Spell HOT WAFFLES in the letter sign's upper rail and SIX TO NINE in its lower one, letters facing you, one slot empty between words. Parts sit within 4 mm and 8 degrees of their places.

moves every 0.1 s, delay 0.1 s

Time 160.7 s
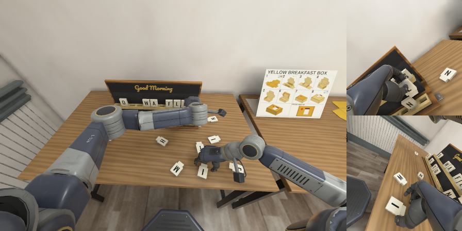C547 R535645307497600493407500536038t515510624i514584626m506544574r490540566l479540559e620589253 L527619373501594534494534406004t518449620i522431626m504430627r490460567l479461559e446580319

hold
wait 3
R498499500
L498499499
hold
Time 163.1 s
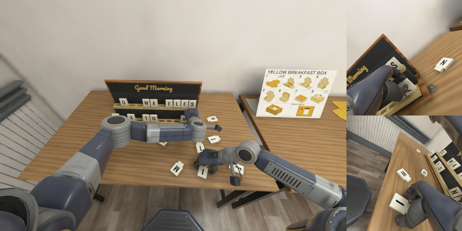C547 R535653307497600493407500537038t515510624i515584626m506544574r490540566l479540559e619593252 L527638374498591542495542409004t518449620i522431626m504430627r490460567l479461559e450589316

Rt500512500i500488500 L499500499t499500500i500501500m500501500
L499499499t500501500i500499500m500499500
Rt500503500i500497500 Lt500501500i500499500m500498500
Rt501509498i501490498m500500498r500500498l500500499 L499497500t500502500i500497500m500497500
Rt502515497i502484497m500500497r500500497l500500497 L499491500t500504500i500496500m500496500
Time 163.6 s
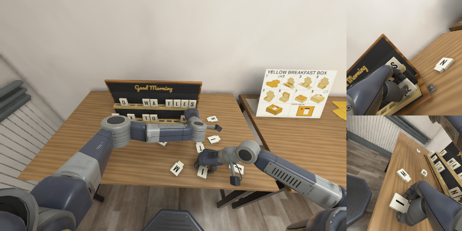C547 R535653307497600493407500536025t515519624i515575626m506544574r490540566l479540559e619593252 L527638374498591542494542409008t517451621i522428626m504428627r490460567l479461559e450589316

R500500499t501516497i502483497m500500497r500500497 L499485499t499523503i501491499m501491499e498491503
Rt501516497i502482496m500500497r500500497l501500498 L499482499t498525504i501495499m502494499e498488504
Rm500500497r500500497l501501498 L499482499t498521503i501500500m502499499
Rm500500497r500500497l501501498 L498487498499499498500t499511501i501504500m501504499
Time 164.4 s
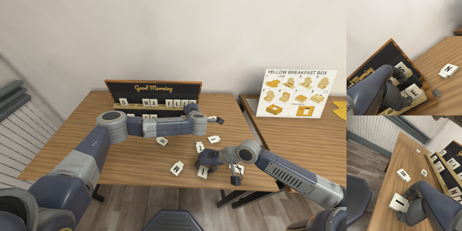C547 R535650307497600493407500537022t515521624i516573625m506544566r490541558l479540553e619592252 L526629372502593536503536407041t515481624i523425626m506424625r490460567l479461559e447586317

R498478502501510502500r499501498e504493494 L487491489489489486500
R497482504501516504500e502499489 L485489487486486484500
R496487506502522506500 L483489485484484482500
R494487508503527508500 L482489485484484482500
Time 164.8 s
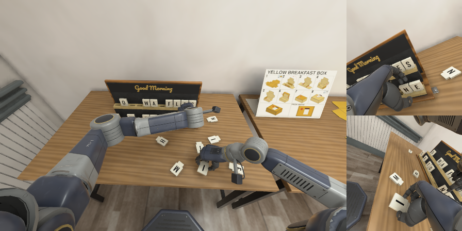C547 R534642308491600496416495554022t515521624i516573625m506544563r490542556l478541551e620592246 L521625366518596520527514405042t515481624i523425626m506424625r490460567l479461559e441590316

R493485512503531509500 L482488485484484481500e484509494
R491482516503532509500 L482489484483483481500
R488480519503532509500 L481490484483483481500
R487479523503531508500 L482490484483483481500
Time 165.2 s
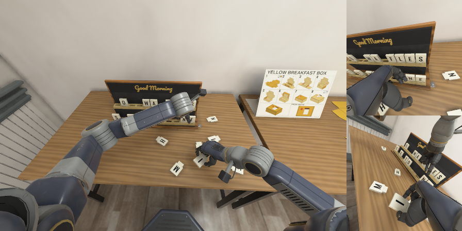C547 R530635315479597508451482585022t515521624i516573625m506544563r490542556l478541551e610609239 L514620359543590503550479416042t515481624i523425626m506424625r490460567l479461559e433596313

R486479525503528507500 L482490483483484481500
R485479527503524506500 L483491484485485482500e487516487
R484479527502521505500 L484491485485485483500e488515487
R484481527501518504500 L486492486486486484500
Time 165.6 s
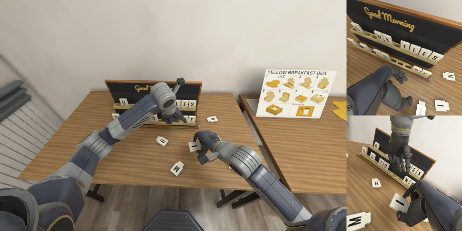C547 R524625328474594522491475596022t515521624i516573625m506544563r490542556l478541551e590626250 L507615352567574497557445439042t515481624i523425626m506424625r490460567l479461559e428603306

R484481528501515504500e477501550 L487493486488488486500
R485483525501511503500 L490494488489490488500
R487485521502508502500 L493495490491492490500
R491489514502505501500 L499498492494494493500
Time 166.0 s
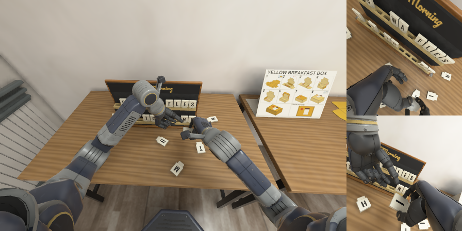C547 R518618340474592528513474596022t515521624i516573625m506544563r490542556l478541551e583624270 L503612347582558498553424462042t515481624i523425626m506424625r490460567l479461559e426610301

R495493508501503501500 L506500493496496496500
R498496504 L513502494498498498500
L516503496499499499500
L513503498
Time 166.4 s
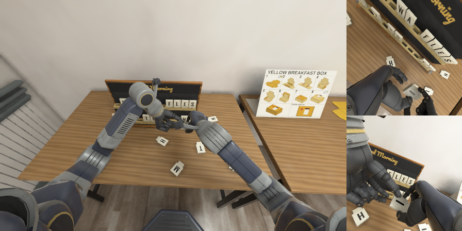C547 R516615344474592530517474595022t515521624i516573625m506544563r490542556l478541551e582622274 L506612344585553500550419469042t515481624i523425626m506424625r490460567l479461559e429611300

L509502499
L504501499
hold
hold
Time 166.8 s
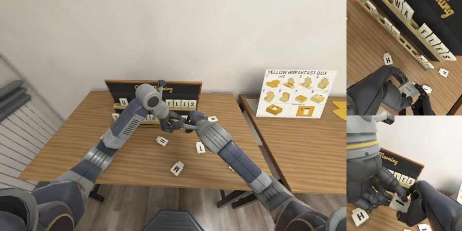C547 R516615344474592530517474595022t515521624i516573625m506544563r490542556l478541551e582622274 L510613344585553500550419469042t515481624i523425626m506424625r490460567l479461559e430611301

hold
hold
R500499498 L501499499
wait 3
Lt501489500i498509500m498508500
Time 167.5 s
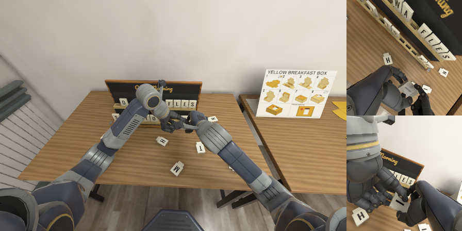C547 R516615343474592530517474595022t515521624i516573625m506544563r490542556l478541551e582622274 L510613344585553500550419469042t515481624i523425626m506424625r490460567l479461559e430611301

Lt502477498
Lt503476497
Lt503479496m500502500
Li499503499m500501500
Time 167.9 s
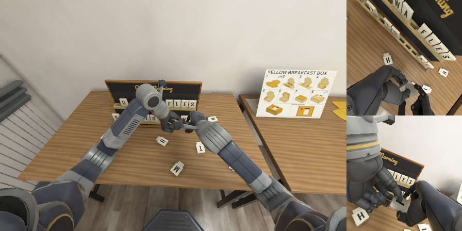C547 R516615343474592530517474595022t515521624i516573625m506544563r490542556l478541551e582622274 L510613344585553500550419469009t518456622i521433626m504432625r490460567l479461559e430611301

Lt501492498i499503499
Rt502517496m500501499r500501500 Lt501489496i499505498m500502500
Lt501486494i499506498
Lt501483492i500508498m501504499
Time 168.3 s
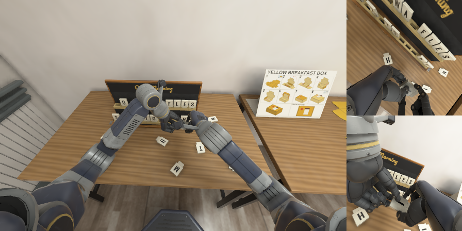C547 R516615343474592530517474595022t515521624i516573625m506545562r490542556l478541551e582622274 L510613344585553500550419469006t518452622i520432625m504431626r490460567l479461559e430611301

Lt501482489i500511497m501505498
Lt501481488i501513497m501507497
Lm500508497
Rt501513498i501487498
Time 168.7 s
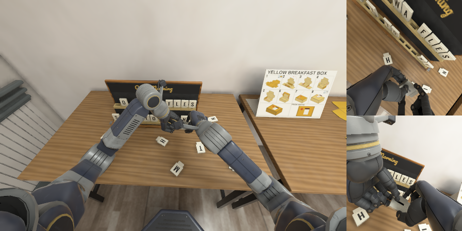C547 R516615343474592530517474595022t516521624i516573625m506545562r490542556l478541551e582622274 L510613344585553500550419469004t518450620i522431626m505431626r490460567l479461559e430611301

R501499499t500504499i500496499
Rt500499500i500501500 L499498499
R500498499t500498500i500502500
R500497499t499497500i500503500 L499498499
R500495498t499496500i500504500 L496497499
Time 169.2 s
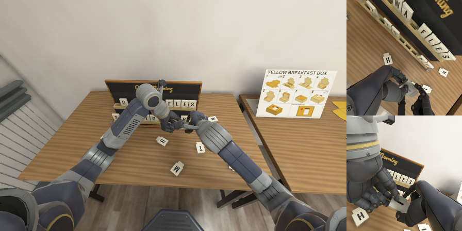C547 R516615343474592530517474595026t516519624i516575625m506545562r490542556l478541551e582622274 L510613344585553500550419469004t518450620i522431626m504431626r490460567l479461559e430611301

R501491496t500492500i500507500m500499505r500499502l500499502 L493496499
R502487495t500493500m500498507r500498506l501498506 L489496500
R503486495500499500500m500499509r500500505l500498505 L487496500501501501500e491497500
R503489495500497499500m500500506r500500503 L490497501503503503500
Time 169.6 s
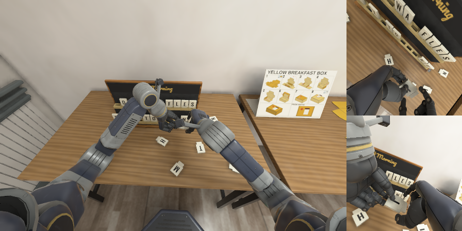C547 R517610342474592530517473595036t515512624i516582625m506543568r490541560l479540555e582620277 L506611344585553500550419469004t518450620i522431626m504431626r490460567l479461559e427611300

R504494496499493499500m500500504r500500502l500500502 L495498501506507506500
R506501498498489498500m500500502r500500502 L499498502510511511500
R507506499499485498500r500500502l501500502e516499486 L501498503513514515500
R508509499498479497500r500500502e520498482 L503499505516517519500
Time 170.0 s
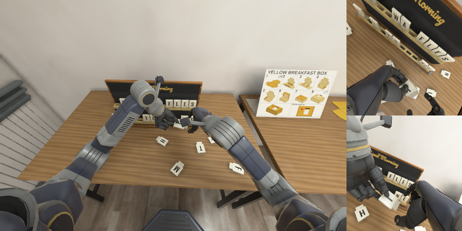C547 R519609341472593525503475597037t515510624i516583625m506543574r490541563l478539558e587619274 L504611345577564496555431453004t518450620i522431626m504431626r490460567l479461559e426606304

R509512499497475496500e520496482 L503499506520521522500
R510514499497471496500r500499501e520493485 L503499507522523524500
R511516499497468496500r500499501e520491491 L503500508522523525500
R511517499497467496500i499501500 L503501510521522524500
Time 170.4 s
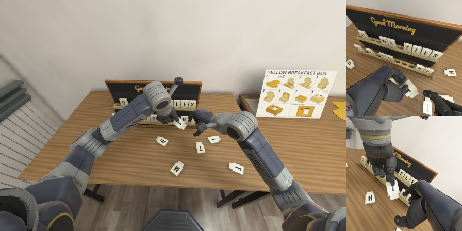C547 R523615340471595509463480591038t515510624i516583625m506543574r490541565l479539559e596617268 L504612349549587499551470419004t518450620i522431626m504431626r490460567l479461559e426595311

R511519499497467496500 L503502511519521522500e498479509
R511520499497467495500 L502503512518519520500e497481507
R510520498497466495500 L501503513517517518500e496484505
R509520498497466496500 L501504514514516516500
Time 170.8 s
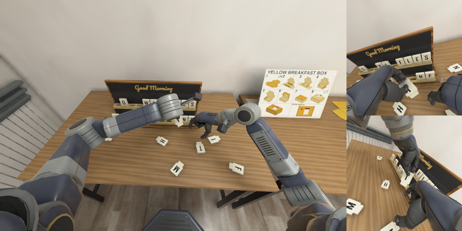C547 R529624339478597491422488562038t515510624i515583625m506543574r490540566l479539559e600610273 L504613355520597515526510404004t518450620i522431626m504431626r490460567l479461559e425586314

R509521498497468496500 L500504515513514514500
R508521498498470496500 L500504515511511511500
R507520498498473496500 L500504514508508509500
R506518498498478496500 L500505514506506507500
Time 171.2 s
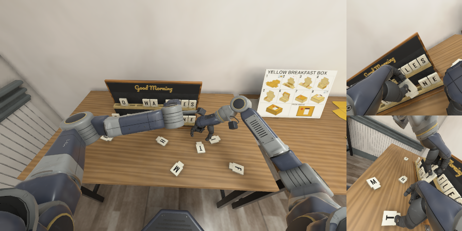C547 R533634338491597479402495519038t515510624i515583625m506543574r490540566l479539559e597605283 L504615363504595530502530405004t518450620i522431626m504431626r490460567l479461559e424583315

R505517498499482497500 L500505514505505504500
R503518498499487498500 L500506515503503502500e499496501
R502517498500492498500 L500507515501501501500
R501512499500496499500 L500505512
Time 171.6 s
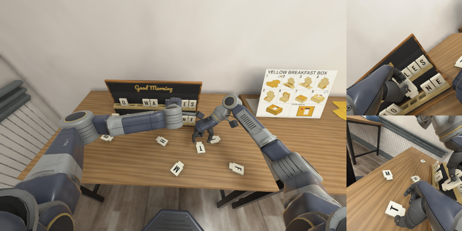C547 R536642338501597476400499494038t515510624i515583625m506543574r490540566l479539559e594603287 L504618370500593536494536407004t518450620i522431626m504431626r490460567l479461559e424581315

R500507499 L500503507
L500501503501500500500
R500500499
hold
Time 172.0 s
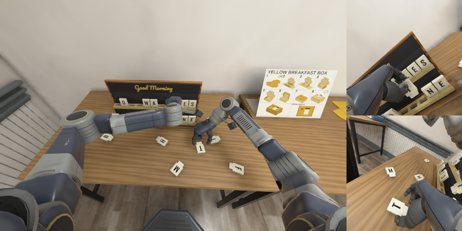C547 R536645338501597476400500492038t515510624i515583625m506543574r490540566l479539559e593604287 L505620373500593536494536407004t518450620i522431626m504431626r490460567l479461559e425582315

hold
R499502499e501497502 L499504500502501499500
R499505499 L499509501504503499500
R500508499 L499516501504503499500
